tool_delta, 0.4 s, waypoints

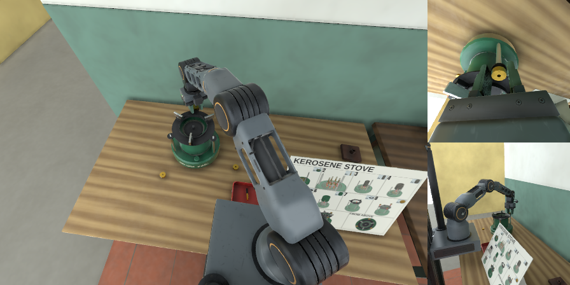R -78 633 570, 1 100 0, 89 -1 46, 32. Base. Head 9 58. Camera 820, 0 85 52, 100 0 0

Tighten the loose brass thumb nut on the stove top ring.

R500500501500500391500 B500500500
